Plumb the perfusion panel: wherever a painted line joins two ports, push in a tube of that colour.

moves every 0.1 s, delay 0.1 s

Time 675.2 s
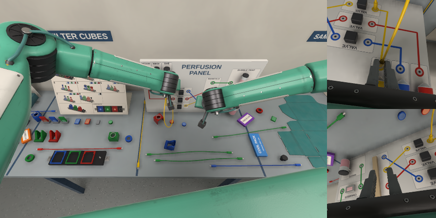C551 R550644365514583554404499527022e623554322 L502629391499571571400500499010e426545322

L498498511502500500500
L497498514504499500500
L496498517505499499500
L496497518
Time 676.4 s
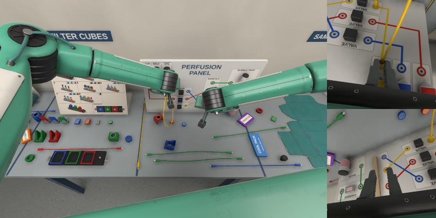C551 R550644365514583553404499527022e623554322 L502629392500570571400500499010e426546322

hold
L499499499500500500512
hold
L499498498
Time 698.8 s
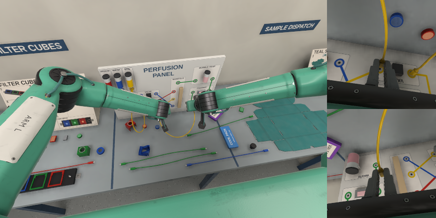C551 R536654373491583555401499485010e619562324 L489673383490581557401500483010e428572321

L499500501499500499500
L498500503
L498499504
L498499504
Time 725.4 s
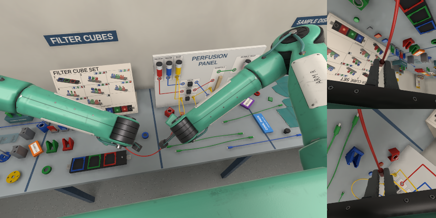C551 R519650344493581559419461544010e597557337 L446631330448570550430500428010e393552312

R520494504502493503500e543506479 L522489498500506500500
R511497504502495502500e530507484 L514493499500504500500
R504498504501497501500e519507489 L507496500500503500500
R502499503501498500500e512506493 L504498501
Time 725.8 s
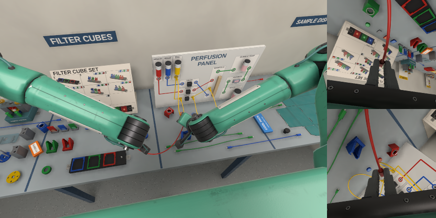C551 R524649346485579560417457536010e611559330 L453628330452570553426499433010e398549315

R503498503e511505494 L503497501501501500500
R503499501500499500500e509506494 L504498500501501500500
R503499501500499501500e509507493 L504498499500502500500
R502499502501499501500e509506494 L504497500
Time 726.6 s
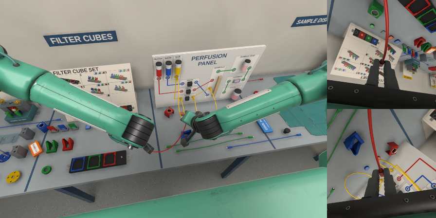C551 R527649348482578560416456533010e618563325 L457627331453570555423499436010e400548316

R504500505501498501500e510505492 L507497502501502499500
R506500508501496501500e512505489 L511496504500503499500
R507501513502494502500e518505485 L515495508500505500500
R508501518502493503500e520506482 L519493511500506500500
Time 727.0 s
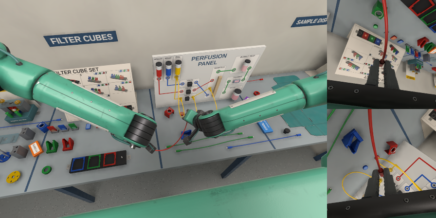C551 R529649353477577560416453527010e625565320 L461625334456570557420500440010e403547317

R509502521502493503500e519504483 L522494514500507500500
R509502523502492503500e515503485 L522494517500508500500
R508503524503491503500e513505486 L521495520500508500500
R507504524503491503500e511509487 L519496521500508499500
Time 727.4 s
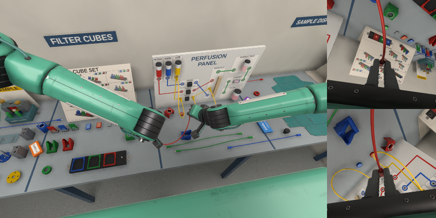C551 R532651363466573559416449516010e631567313 L470623341462570561414499448010e408545318

R505504525502492503500e508510490 L519497523501508499500
R505504525502492503500e504508494 L518498524501508500500
R504504526503491503500e501507497 L517499525500508500500
R504504526503491504500e500505499 L516500526500509500500
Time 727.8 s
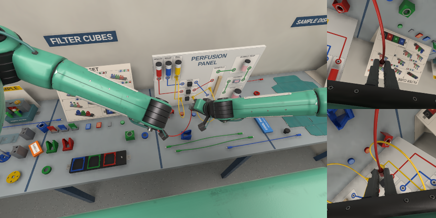C551 R534652372457570557417445506010e634570310 L477622351469569565410499457010e412543319

R501505525502491504500e496506503 L515500527501509499500
R497505526503491503500e492505508 L515501528501509499500
R491508528503493502500e485509514 L514502531500510500500
R486509529502494502500e479510519 L512503534500510500500
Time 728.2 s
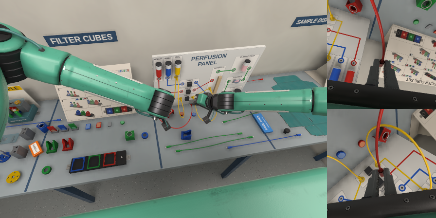C551 R534656386445565553420440491010e631573313 L485623365479569569404499471010e414544320

R483509530 L506504534500509499500
R483507529 L500505530501508499500
R487504522500499500500 L496504521501506500500
R493502513 L495502512
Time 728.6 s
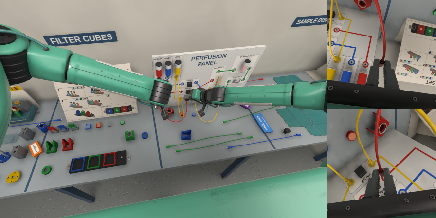C551 R528660397443564551422439488010e621574321 L486626377487569571402499482010e413545319

R498499506501500500500 L497500504
hold
R500499498
hold
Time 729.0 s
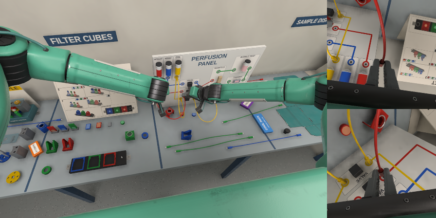C551 R527660400443563552422439488010e620574322 L486626379487569571402499483010e413545319

hold
hold
R498499498 L498499499
R498499497
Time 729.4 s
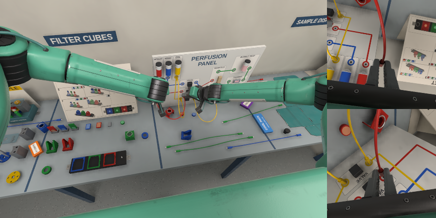C551 R527660399443563552422439488010e620574322 L486626379487569571402499482010e413545319

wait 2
R499499499
hold
R498499500
R498500503499500500500
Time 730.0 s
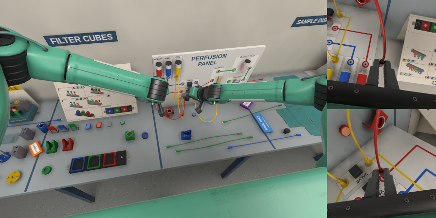C551 R527660399443563552422439488010e620575322 L485626379487569571402499482010e413545319

R497500506
R497499508
R497500507
R498499506
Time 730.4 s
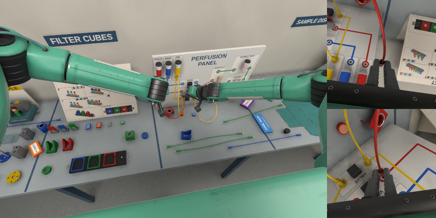C551 R526661403443564551422439489010e616572325 L485626379487569571402499482010e413545319

R498499505 L499499498
R498499506
R498499509501501500500
R499499512502502500500
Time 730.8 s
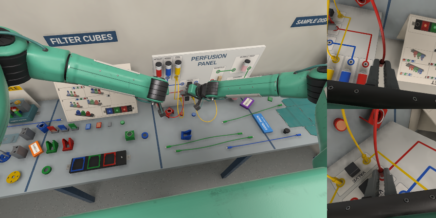C551 R525661405442564550422439488010e614570328 L485626379487569571402499482010e412546320

R499499515503503500500
R500499516
R500499517503503500500
hold
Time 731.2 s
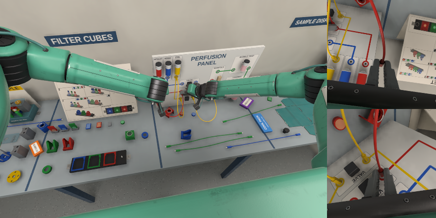C551 R525661407442564551422438488010e613571329 L485626380487569571402499482010e412546321

R500498512
R500498507501501499500
R499498503
R499499500500500500500
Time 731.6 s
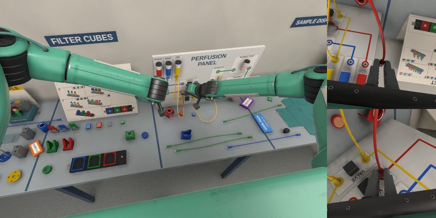C551 R525661406442564551422439488010e613571328 L485626380487569571402499482010e413546320

R499499498
hold
hold
R499499500500500500510 L500496499
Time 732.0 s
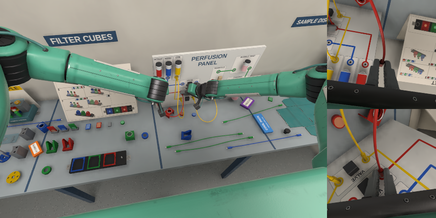C551 R526661405442564551422439488010e614571327 L485626379487569571402499482010e412545319

R499499500500500500506 L501494499
R501499499 L504490500
R502498497 L508488501
R504496492500501499500 L511487502
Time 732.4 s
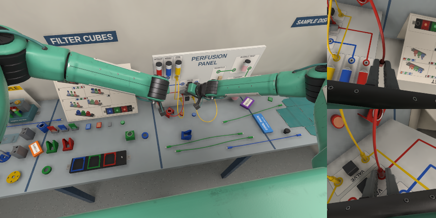C551 R526661405442564551422439489016e614571327 L487623380487569571402499483010e414544319

R506494487500502498500 L512489501500500499500
R508493482500503497500 L511494500
R509493479500504495500 L510500500
R512495476500505494500 L508505501
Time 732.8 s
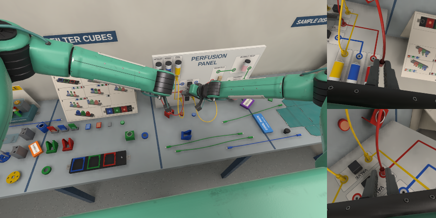C551 R529658399447566553419442492016e621573321 L492620381487569571402500482010e417543320

R514494476501506493500 L506508502
R515490477501507492500e515499487 L504510506
R515485478500507492500 L502511510
R513480482500507492500 L499512516
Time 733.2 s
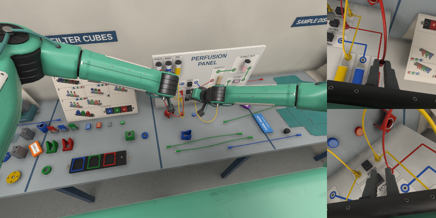C551 R536654390460571558413452499016e628573315 L494625384487569571402500482010e421547321

R512477486500507492500 L497511521
R510477489500506492500 L496508523
R509480490500506493500 L496506521
R506486492500505495500 L497503515
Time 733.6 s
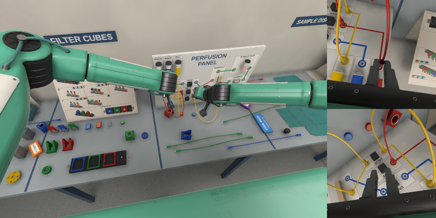C551 R540646385472575561408461507016e632569313 L494628392487569571402500482010e423551322

R504492495500503497500 L498501509
R502496497 L499499504
L499499500
hold
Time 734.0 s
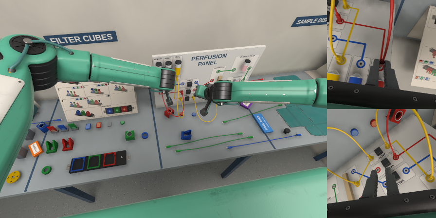C551 R542644384477576562407464510016e632568312 L493629396487569571402500483010e423551322

hold
L498499501
L497500504
L497500506
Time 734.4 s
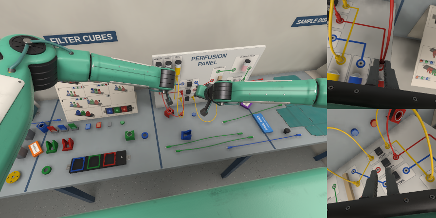C551 R542644384477576562407464510016e632568312 L492630397487569571402500483010e423552322

L498499507
L499499506
L499499505
L498499505
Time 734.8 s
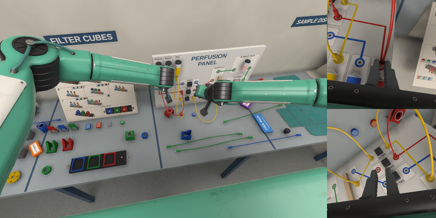C551 R542644384477575562407464510016e632568312 L492630400487570571402500482010e424552322

L497498507
L496498510501500500500
L494498513503500500500
L493498515504499500500
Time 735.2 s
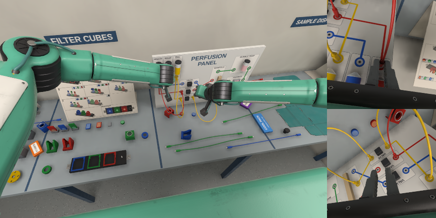C551 R542643384477575562407464510016e632568314 L492630402488570570401500483010e424553323

L492498516504499500500
L493498513504499501500
hold
L495498509503499500500
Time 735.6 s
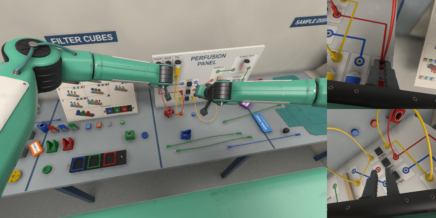C551 R542643385477575562407464510016e632568314 L492630404488569571401500483010e425553324

L496498504501500500500
L498499500
L499499498501500500500
L499499497500500500500
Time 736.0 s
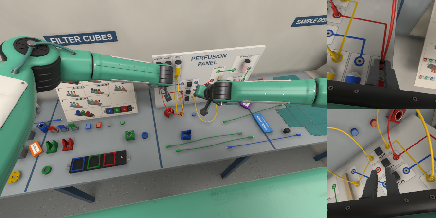C551 R542644384477576561407464510016e632568313 L492630402488569571401500483010e424553322

hold
hold
hold
R501498495500502499506 L499499499500500500512
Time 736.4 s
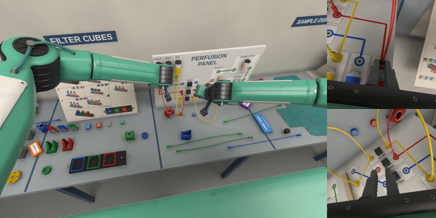C551 R542644384478576562407464510016e632568312 L492630402488569571401500483011e424552322

R504498492499505499500
R509499486498508498500 L499497497
R513500481498511498500 L500496494500499500500
R516501477498514498500 L500492488500498500500
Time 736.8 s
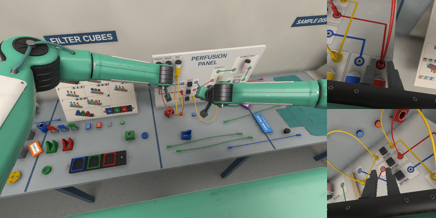C551 R547644378488578562409467523022e633568311 L492629401487570571402500482022e424552322

R517501476497515498500e501500498 L501490482500496500500
R517501476497514497500 L500488474500492500500
R515502477497514497500 L500489467500488500500
R515504477497514498500 L497494463500486500500
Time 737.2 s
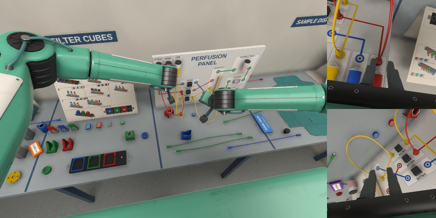C551 R554645368504581559414472544022e635569309 L493625389478570569405500470022e424549322

R515504478497514498500 L494501461500484500500
R516506477497514497500 L491508460500483500500
R516507476497514497500 L490513460499482500500
R516507475497515497500 L489517461499481500500
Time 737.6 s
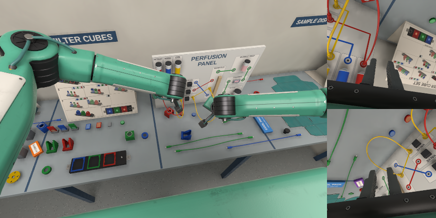C551 R561648359518583553424477561022e635571308 L489629373463570561415501447022e427551322

R516508475497516497500 L489518461500481501500
R516509475497516497500 L489520460500482501500
R516510475497515497500 L489522461500481500500
R516511474496515497500e498505501 L490524461500481500500
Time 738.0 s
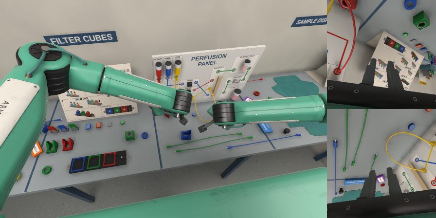C551 R567652350531584545437482576022e635574307 L485637359449570550430500429022e430559323

R516512474496516498500e498505501 L491525462499481500500e512520499
R516513475497516498500 L490526462499481500500e515513500
R516514474497516497500 L490526463500480500500e514511499
R516514474496516497500 L491528463500480500500e515514499
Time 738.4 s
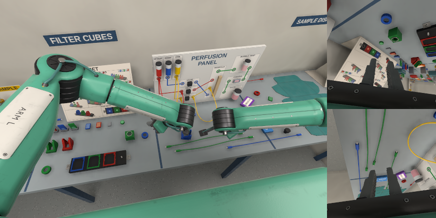C551 R575658338545584530459489590022e635577307 L481650342436570532456500410022e435566323

R514514475496516497500 L492529464500480500500
R513515477497515497500 L493529466499482500500
R512512480498514497500 L493524471499484500500
R509509484498510498500 L494519478500488500500
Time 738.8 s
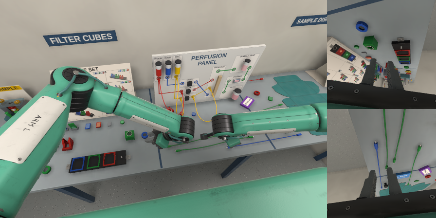C551 R581663330553583518476494597022e635580306 L479659330430570516477500403022e437575321

R505506489498506499500 L497512485500492500500
R502502494499503500500 L498505493
L499501497
hold
